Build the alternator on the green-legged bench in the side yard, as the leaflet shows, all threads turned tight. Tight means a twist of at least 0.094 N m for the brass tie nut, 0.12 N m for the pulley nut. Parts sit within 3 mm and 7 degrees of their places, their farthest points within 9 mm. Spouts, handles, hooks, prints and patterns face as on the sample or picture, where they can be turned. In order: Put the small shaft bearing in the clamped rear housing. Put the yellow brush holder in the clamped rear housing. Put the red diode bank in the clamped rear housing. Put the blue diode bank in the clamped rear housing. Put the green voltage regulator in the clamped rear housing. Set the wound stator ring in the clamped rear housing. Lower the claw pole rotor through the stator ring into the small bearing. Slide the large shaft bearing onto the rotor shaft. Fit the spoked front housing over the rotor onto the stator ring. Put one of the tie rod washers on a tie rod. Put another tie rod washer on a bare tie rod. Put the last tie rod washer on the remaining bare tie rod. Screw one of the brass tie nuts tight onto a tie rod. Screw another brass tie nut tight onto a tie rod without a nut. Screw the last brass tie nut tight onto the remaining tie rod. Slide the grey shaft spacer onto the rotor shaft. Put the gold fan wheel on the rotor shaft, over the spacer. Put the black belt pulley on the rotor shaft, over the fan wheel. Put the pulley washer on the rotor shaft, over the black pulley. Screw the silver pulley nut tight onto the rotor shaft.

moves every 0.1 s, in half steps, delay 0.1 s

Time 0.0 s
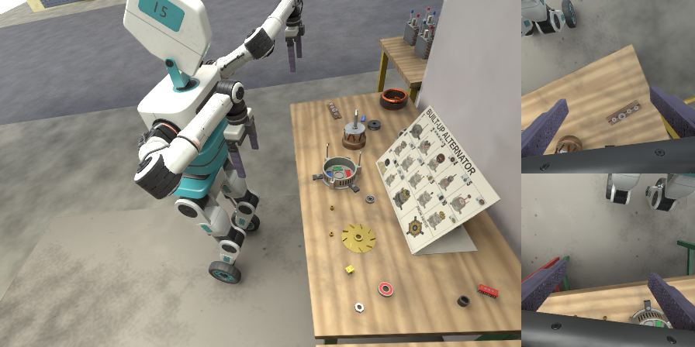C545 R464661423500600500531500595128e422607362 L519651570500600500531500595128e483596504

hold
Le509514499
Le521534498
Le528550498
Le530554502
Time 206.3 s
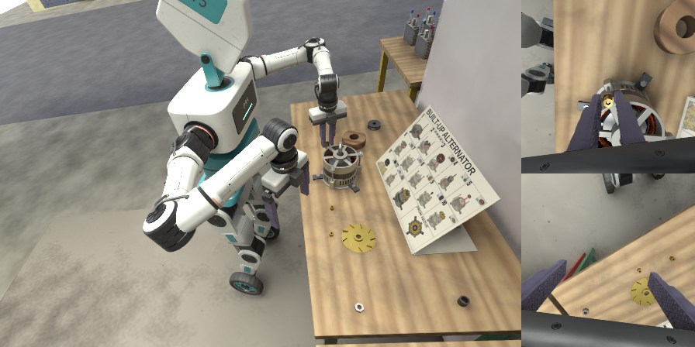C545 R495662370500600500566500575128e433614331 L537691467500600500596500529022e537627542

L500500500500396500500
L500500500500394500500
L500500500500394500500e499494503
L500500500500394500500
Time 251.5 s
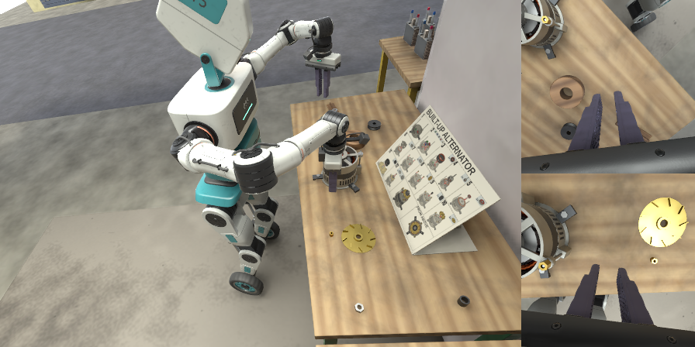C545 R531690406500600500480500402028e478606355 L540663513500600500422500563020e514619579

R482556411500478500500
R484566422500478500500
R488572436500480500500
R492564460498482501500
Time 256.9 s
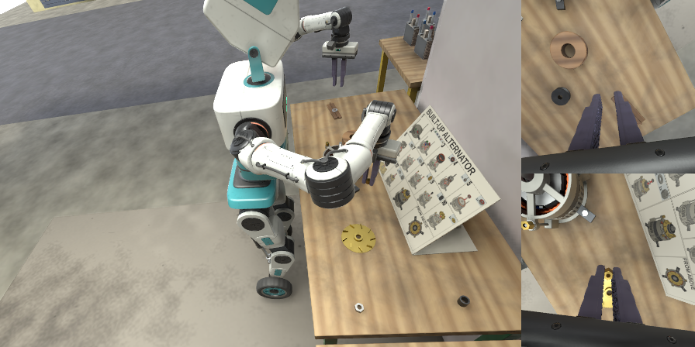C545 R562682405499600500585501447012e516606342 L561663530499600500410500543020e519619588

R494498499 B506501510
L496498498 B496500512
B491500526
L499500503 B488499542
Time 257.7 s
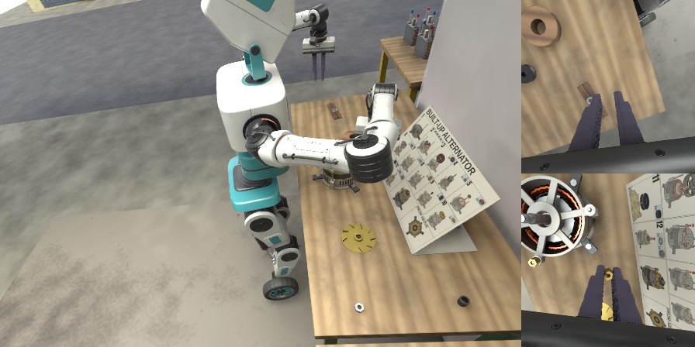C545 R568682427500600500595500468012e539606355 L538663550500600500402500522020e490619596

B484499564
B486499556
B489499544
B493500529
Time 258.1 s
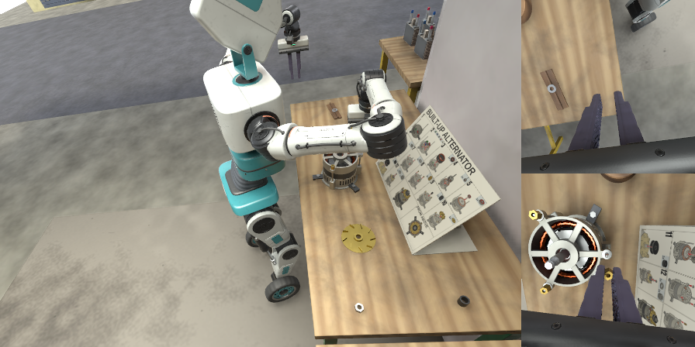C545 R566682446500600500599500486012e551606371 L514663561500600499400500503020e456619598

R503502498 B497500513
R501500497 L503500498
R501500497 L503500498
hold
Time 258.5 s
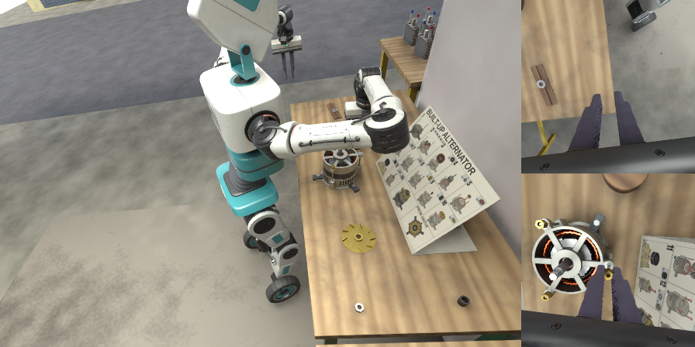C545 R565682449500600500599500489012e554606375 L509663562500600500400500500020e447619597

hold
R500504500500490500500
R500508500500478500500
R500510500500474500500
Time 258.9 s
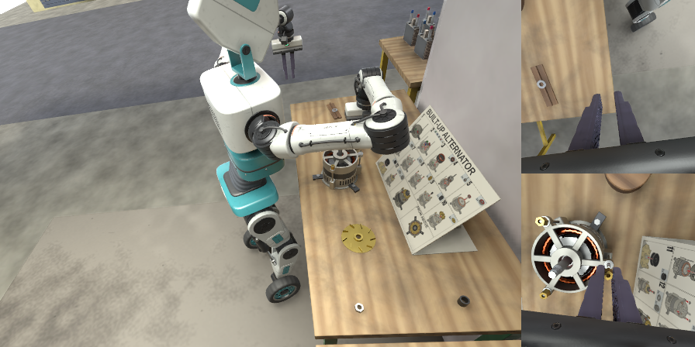C545 R565682449500600500600500495012e554607375 L509663562500600500400500500020e447619597

R501512502500474500500
R501512502500478500500
R500512500500476500500
R500508500500450500500
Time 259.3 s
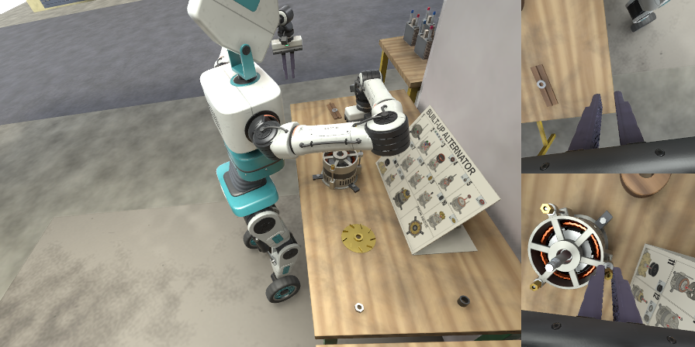C545 R566685449500600500599500513012e555608375 L509663562500600500400500499020e447619597

R502502499500418500500e501504497
R502500499500404500500
R500500500500404500500
R500500500500404500500
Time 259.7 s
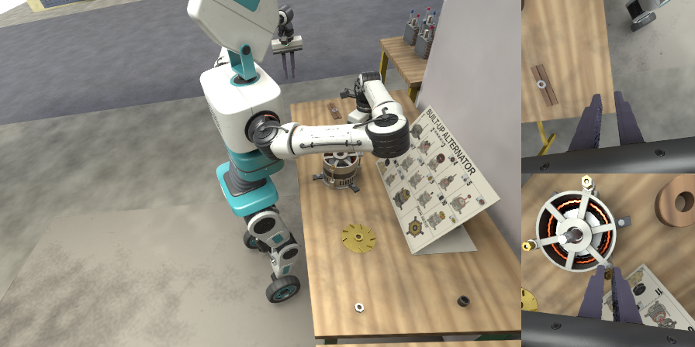C545 R566686449500600500573500568012e555610375 L509663562500600500400500499020e447619597

R500500500500402500500e501504502
R500500500500402500500
R500500500500402500500
R500500500500402500500
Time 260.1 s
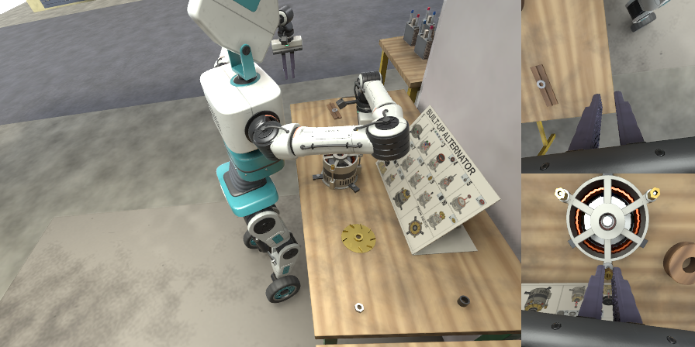C545 R566685449500600500508500600012e556612375 L509663562500600500400500499020e447619597

R500500500500402500500e501502502
R500500500500402500500
R500500500500400500500
R500500500500400500500
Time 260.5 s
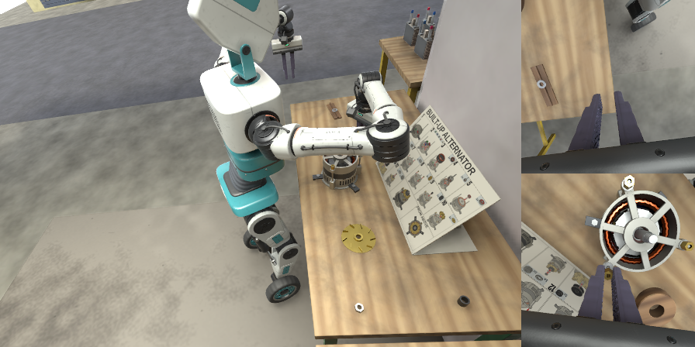C545 R566685449500600500438500578012e556613375 L509663562500600500400500499020e447619597

R500500500500408500500e501502502
R500500500500444500500
hold
R500500500500498500500
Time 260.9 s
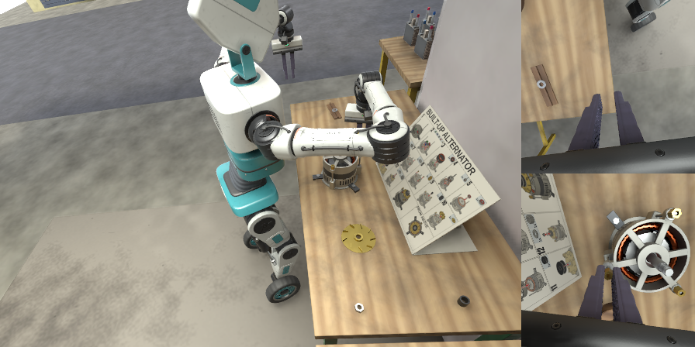C545 R566685449500600500407500535012e556614375 L509663562500600500400500499020e447619597

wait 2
R500506500
R500512500
R500514500
R500516500
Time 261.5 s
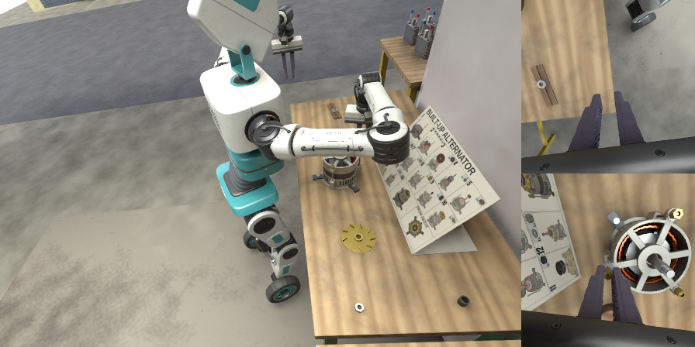C545 R566687449500600500407500535012e556615375 L509663562500600500400500499020e447619597

R500518500
R500518500502500499500
R500512500
hold
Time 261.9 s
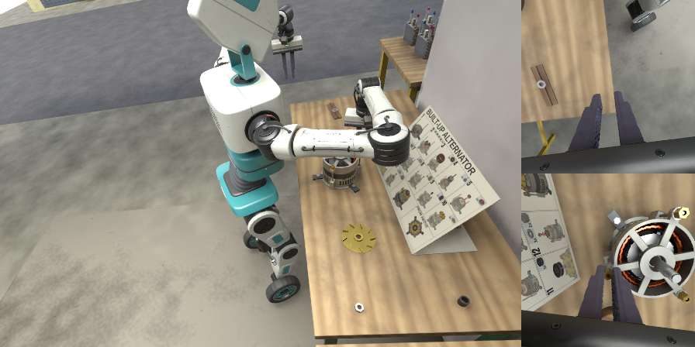C545 R566690450500600500406500535012e557617375 L509663562500600500400500499020e447619597

hold
R500506500500544500500
R500506500500590500500e499492503
R500506500500608500500
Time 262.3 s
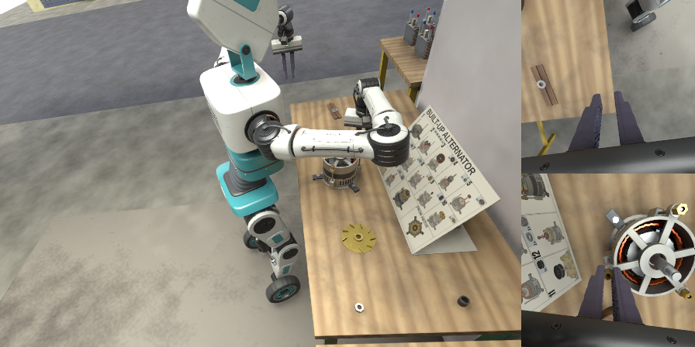C545 R566690450500600500412500547012e557617375 L509663562500600500400500499020e447619597

R500506500501610502500
R500506500501608502500
R500506500500608500500e501494504
R500506500500610500500
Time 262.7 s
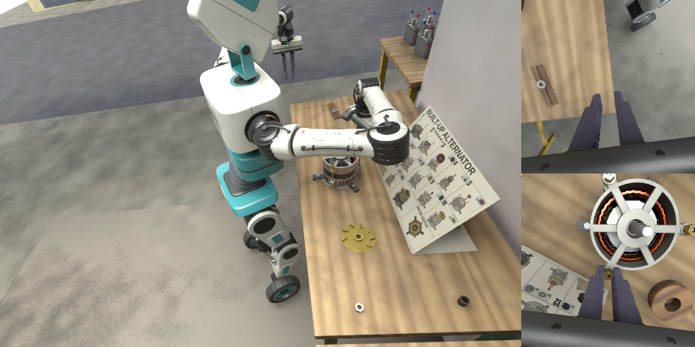C545 R566690449500600500465500593012e556615375 L509663562500600500400500499020e447619597

R500506500501610502500
R500506500501610502500e498494501
R498506501500610500500
R498506501500608500500
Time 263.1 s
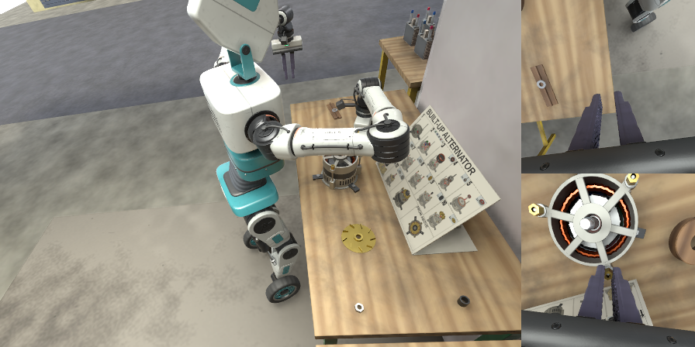C545 R566690449500600500553500585012e556614376 L509663562500600500400500499020e447619597

R499506503503608501500
R501506502502610499500e499494503
R501508502500610500500
R501508502502610499500
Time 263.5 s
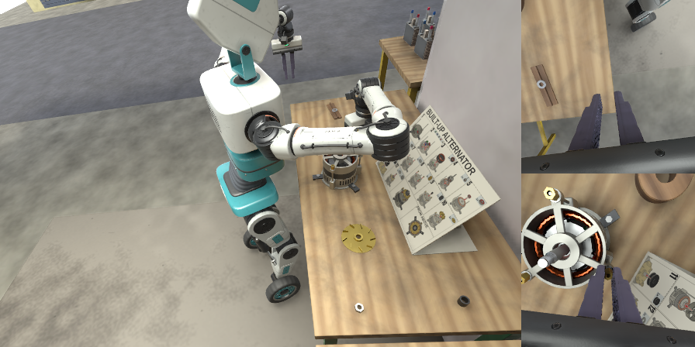C545 R566690449500600500596500528012e556612376 L509663562500600500400500499020e447619597

R501508502502608499500e498492501
R501508502500608500500e498488501
R501508502500610500500e499492503
R501508502502610499500e499496503
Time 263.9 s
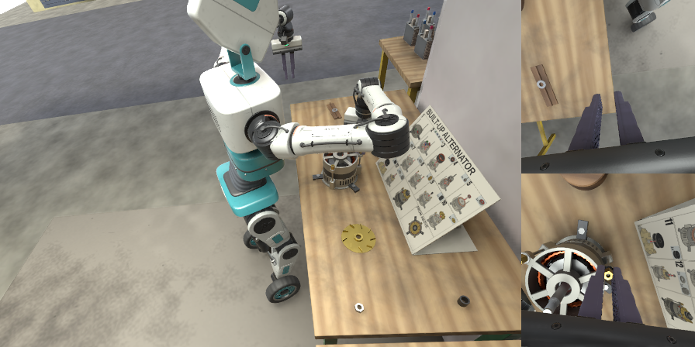C545 R566690449500600500581500441012e556610376 L509663562500600500400500499020e447619597

R501508502502610499500e498494501
R501508502500610500500e499494503
R503508501500608500500e499494503
R503508501500608500500e500496500
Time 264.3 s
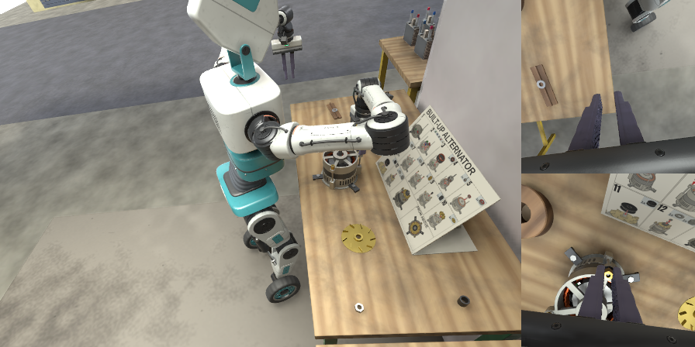C545 R566690449500600500511500401012e555609376 L509663562500600500400500499020e447619597

R503508501500610500500e499492503
R503508501500610500500e499490503
R503508501500610500500e499492503
R502508499500610500500e498492501
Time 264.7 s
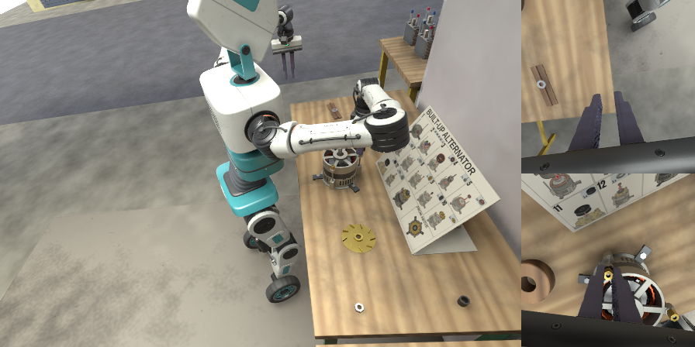C545 R566690449500600500435500424012e555607377 L509663562500600500400500499020e447619597

R502508499500602500500e498494501
R502508499500564500500e499496503
hold
hold
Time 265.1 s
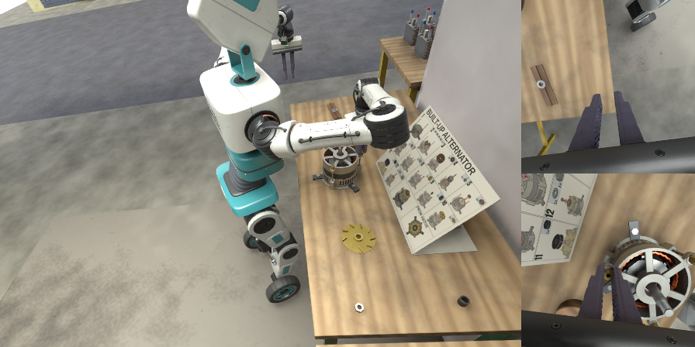C545 R566690450500600500402500482012e555605377 L509663562500600500400500499020e447619597

hold
R502508499500500500510
hold
hold
hold
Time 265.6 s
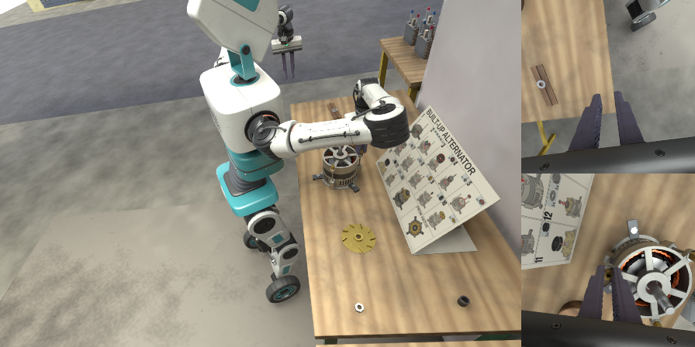C545 R566691449500600500401500484021e555605378 L509663562500600500400500499020e447619597

hold
R498498501
R498498501500476500500
R500500500500434500500
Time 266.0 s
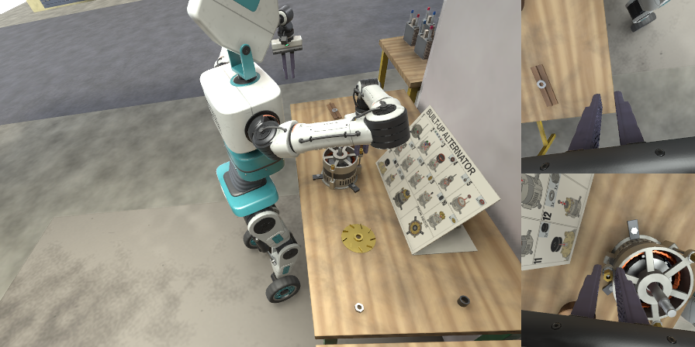C545 R566691449500600500401500484022e555605378 L509663562500600500400500499020e447619597

R500500500500404500500
R500500500500396500500
R500500500500396500500e501506497
R502500499500394500500
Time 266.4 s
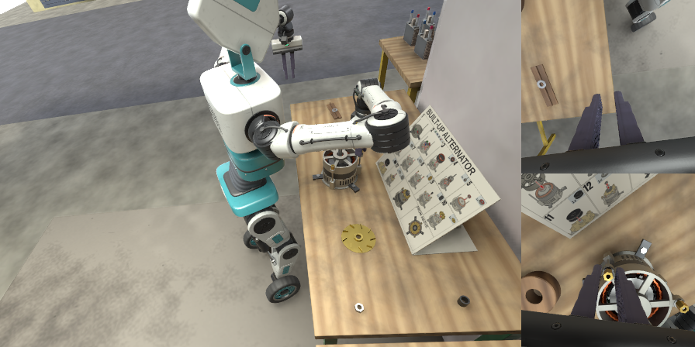C545 R566691449500600500437500422022e555608377 L509663562500600500400500499020e447619597

R500498500500394500500
R500500500500394500500
R500500500500394500500e501504497
R500500500500396500500
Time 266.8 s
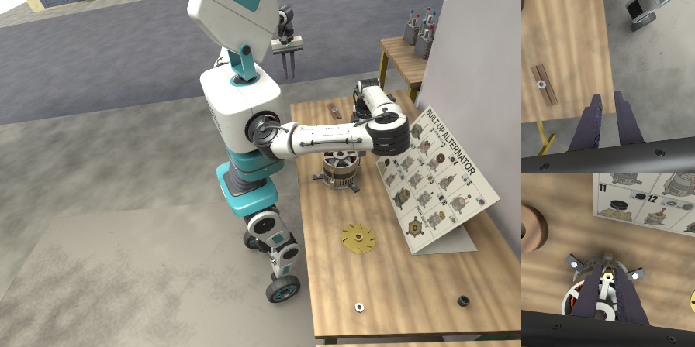C545 R566691449500600500513500401022e556610376 L509663562500600500400500499020e447619597

R500500500500396500500
R500500500500394500500
R500500500500394500500e501504502
R500500500500394500500
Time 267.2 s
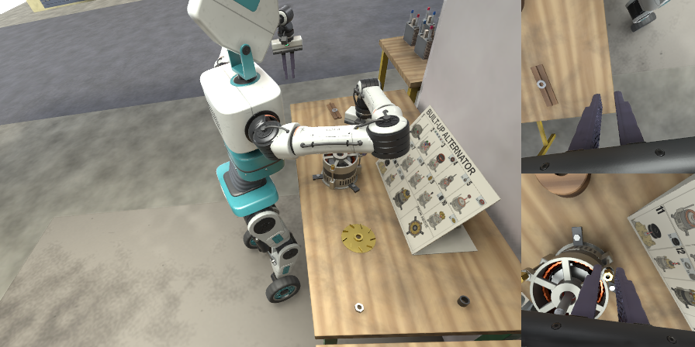C545 R566691449500600500580500441022e556611376 L509663562500600500400500499020e447619597

R500500500500394500500 L500500500
R500500500500394500500e501506497
R500500500500394500500
R500498500500396500500
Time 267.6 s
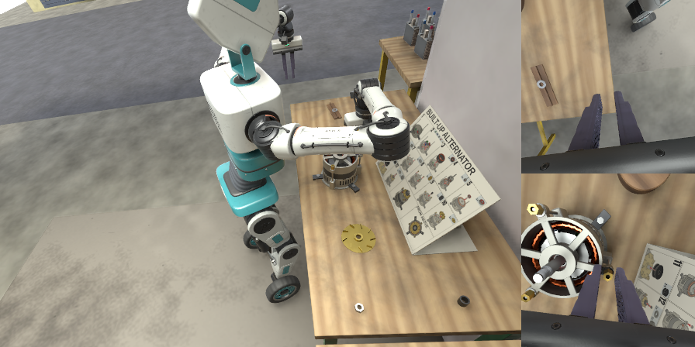C545 R566691449500600500598500517022e556613376 L509663562500600500400500499020e447619597

R500500500500396500500e500502500
R500500500500394500500
R500500500500394500500
R500500500500394500500
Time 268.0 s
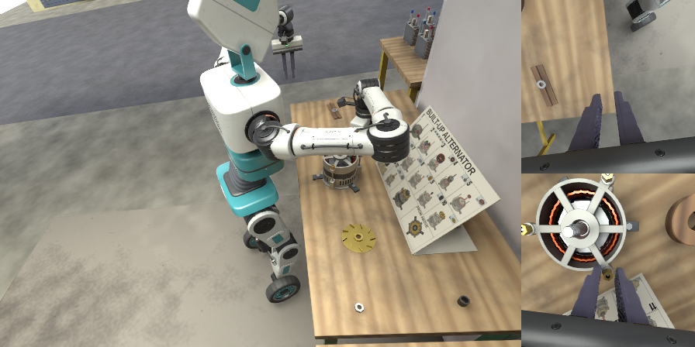C545 R566691449500600500564499577022e556614375 L509663562500600500400500499020e447619597

R500500500500394500500e501502502
R500500500500394500500
R500500500499396498500
R500500500499396498500
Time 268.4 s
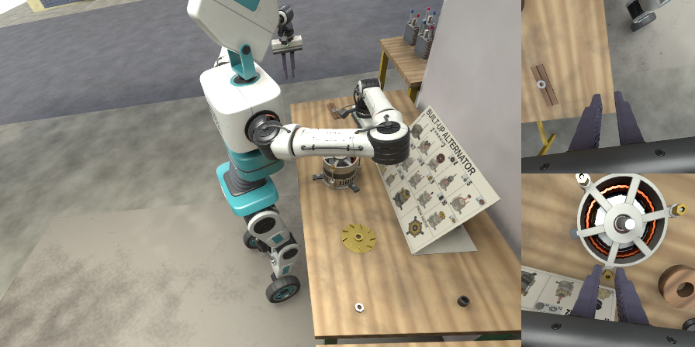C545 R566691449500600501479499598022e556615375 L509663562500600500400500499020e447619597

R500498500500418500500
R500500500500460500500
hold
hold
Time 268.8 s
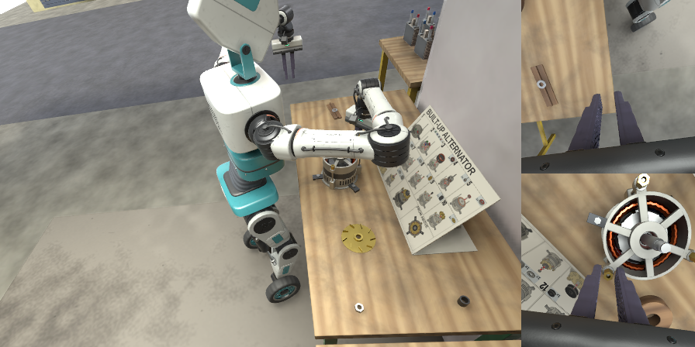C545 R566691449500600501436500577022e557617375 L509663562500600500400500499020e447619597

R500500500498502501478
hold
R500500500500500500500
hold
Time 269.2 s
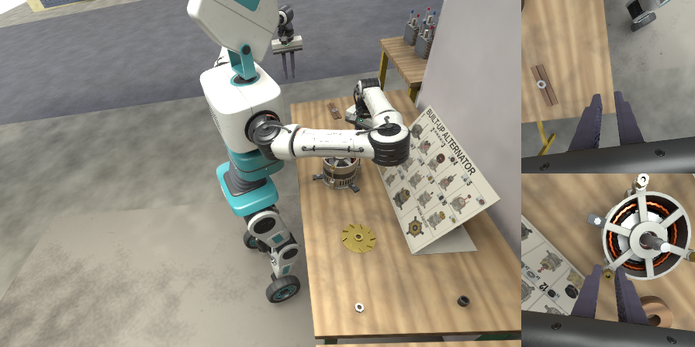C545 R566691449500600500437500578016e557617375 L509663562500600500400500499020e447619597

hold
hold
R500500500500524500500e498490501
R500500500500568500500
R500500500500596500500
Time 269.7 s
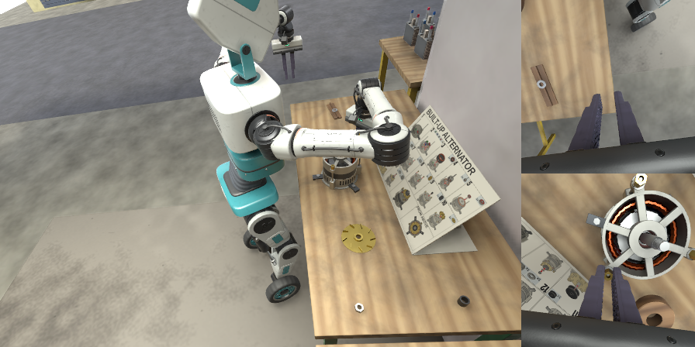C545 R566691449500600500439500579012e557616375 L509663562500600500400500499020e447619597

R500500500500604500500
R500500500500606500500e498490501
R500500500500606500500
R500500500500606500500
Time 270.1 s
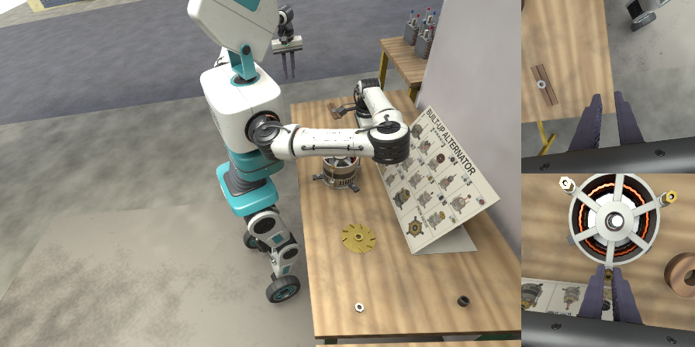C545 R566691449500600500515500599012e556615375 L510663562500600500400500499020e447619597

R500500500500606500500
R500500500500608500500e498490501
R500500500500608500500
R501500502500606500500
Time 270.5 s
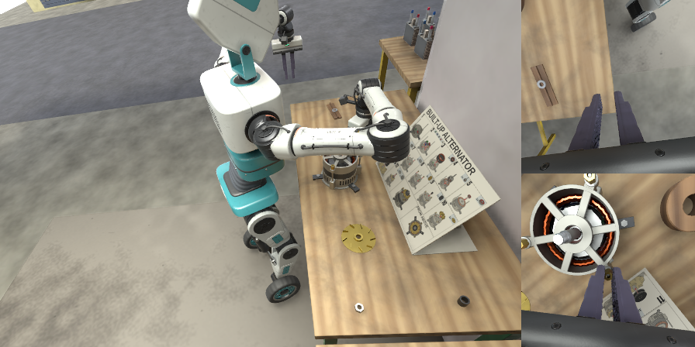C545 R566691449500600500582500557012e556613375 L509663562500600500400500499020e447619597

R501500502500606500500
R501500502500606500500e498490501
R501500502500606500500
R501500502500606500500
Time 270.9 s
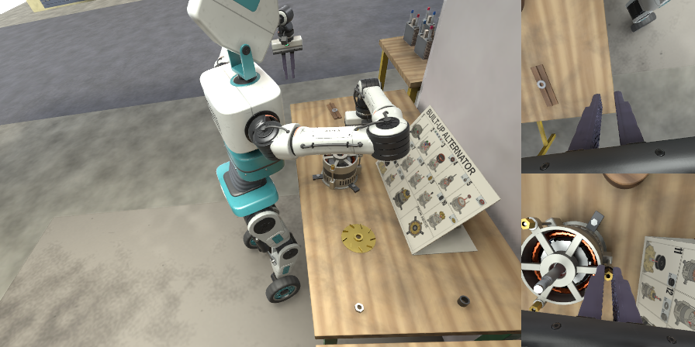C545 R566691449500600500598500479012e556612376 L509663562500600500400500500020e447619597

R501500502500606500500
R501500502500606500500e499488506
R501500502500606500500
R501500502500606500500
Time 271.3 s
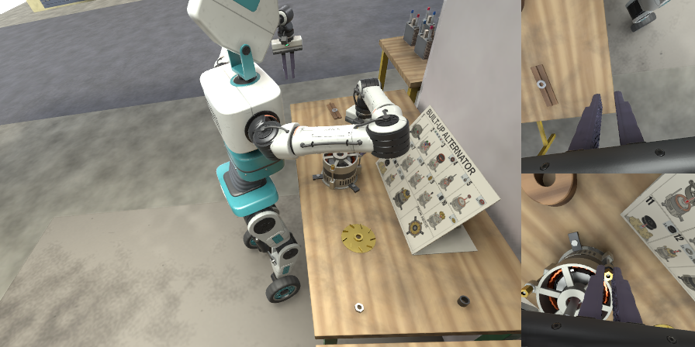C545 R566691449500600500553500415012e556610376 L509663562500600500400500499020e447619597

R501500502500606500500
R501500502500606500500e498490501
R501500502500608500500
R501500502500608500500e498486504
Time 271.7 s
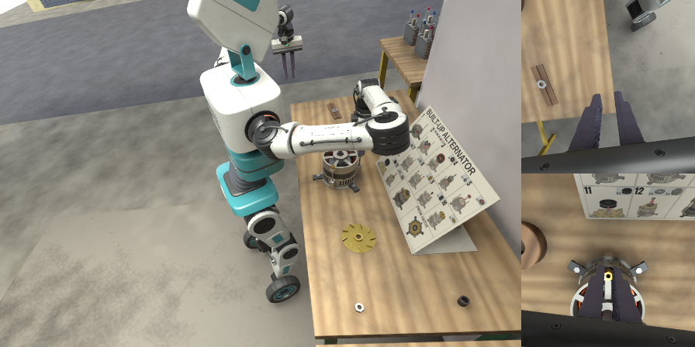C545 R566691449500600500475500403012e555609376 L509663562500600500400500499020e447619597

R501500502500606500500
R500500500500606500500
R500500500500606500500
R500500500500582500500e497488502
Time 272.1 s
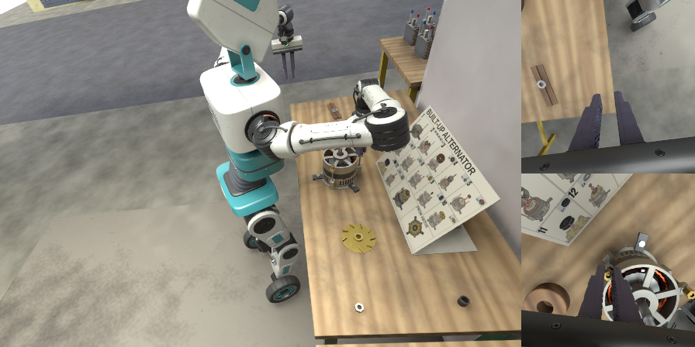C545 R566691449500600500417500443012e555607377 L509663562500600500400500499020e447619597

R500500500500538500500
R500500500500510500500
hold
hold
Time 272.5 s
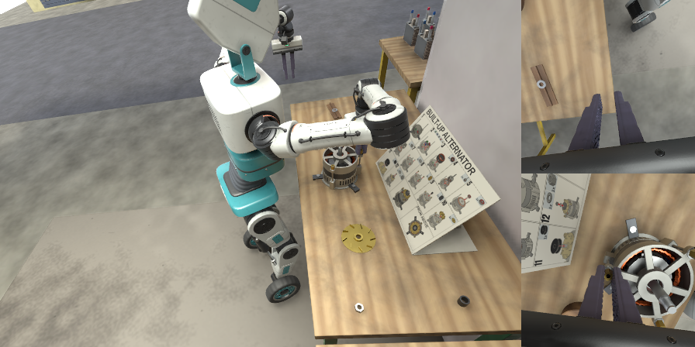C545 R566691449500600500401500488012e555605377 L509663562500600500400500499020e447619597

R500500500500498500510
hold
R500500500500500500500
hold
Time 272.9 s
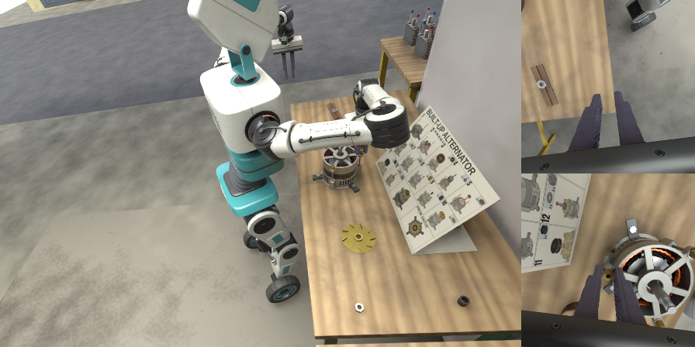C545 R566691449500600500401500487018e555605377 L509663562500600500400500499020e447619597

R500500500500476500500
R500500500500434500500
R500500500500404500500
R502500499500396500500e501508494
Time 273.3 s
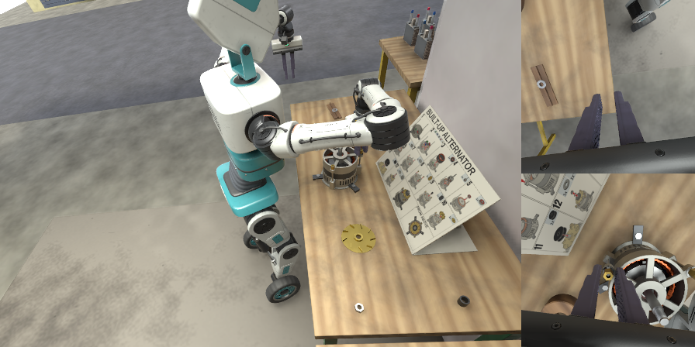C545 R566691449500600500410500456022e555606377 L509663562500600500400500499020e447619597

R500500500500394500500
R500500500500394500500
R500500500500394500500
R500500500500394500500e501504497
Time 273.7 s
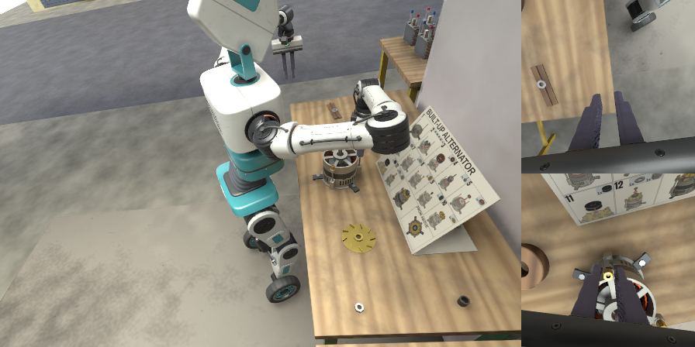C545 R566691449500600500470500405022e555608377 L509663562500600500400500499020e447619597

R500500500500396500500
R500498500500396500500
R500500500500394500500
R500502500500394500500e501504497
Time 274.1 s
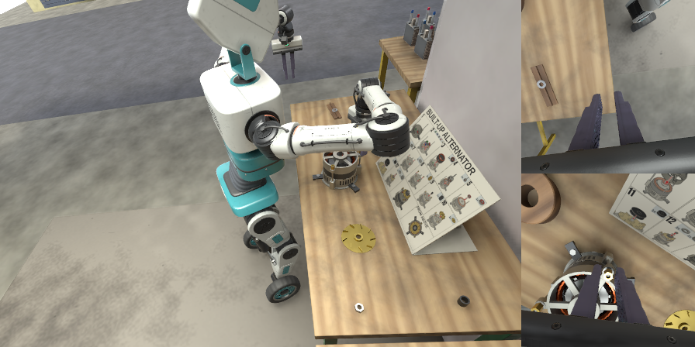C545 R566691449500600500547500412022e556610376 L509663562500600500400500499020e447619597

R500500500500394500500
R500498500500394500500
R500500500500394500500
R500500500500394500500e500502500
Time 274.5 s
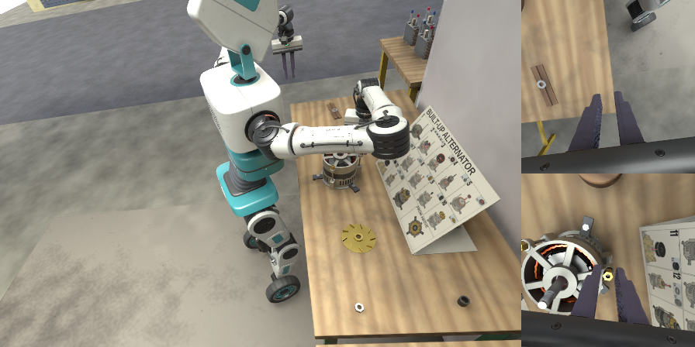C545 R566691449500600500596500474022e556612376 L509663562500600500400500499020e447619597

R500500500500396500500
R500500500500396500500
R500500500500394500500
R500500500500394500500e501504502
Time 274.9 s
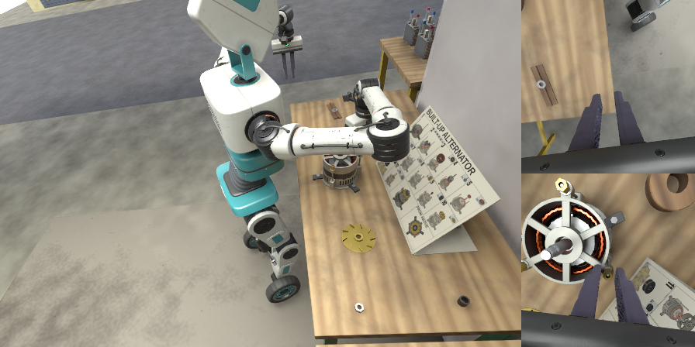C545 R566691449500600500586500551022e556613375 L509663562500600500400500499020e447619597

R500500500500394500500
R500500500500394500500
R500500500500396500500
R500500500500396500500e500500500
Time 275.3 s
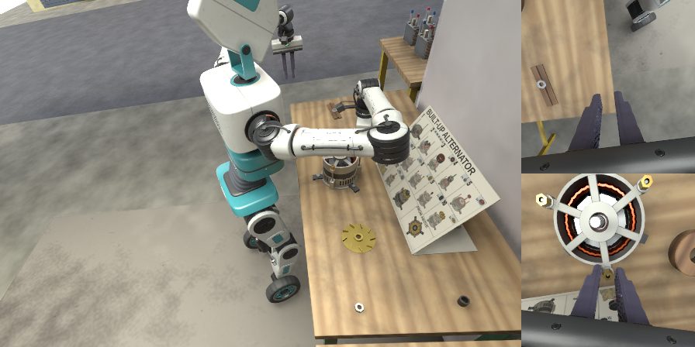C545 R566691449500600501522499597022e556615375 L509663562500600500400500499020e447619597

R500500500500394500500
R500498500499394498500
R500500500499418498500
R500500500500460500500
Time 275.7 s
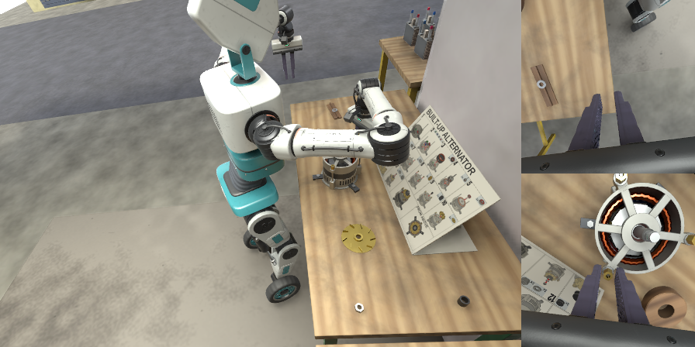C545 R566691449501600500447500585022e556616375 L509663562500600500400500499020e447619597

hold
hold
R500500500500502500478
hold
hold
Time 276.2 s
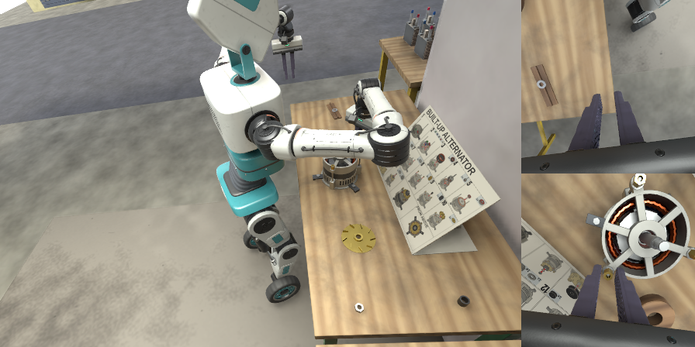C545 R566691449500600501439500580022e557616375 L509663562500600500400500499020e447619597

hold
hold
hold
R500500500500524500500
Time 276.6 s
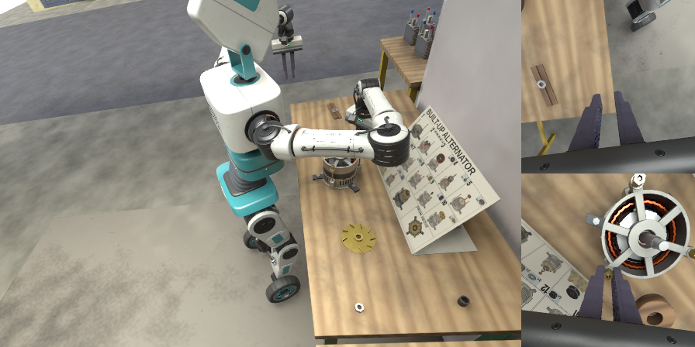C545 R566691449500600501440500580012e557616375 L509663562500600500400500499020e447619597

R500500500500566500500e499492503
R500500500500594500500
R500500500500604500500
R500500500500606500500e499492503
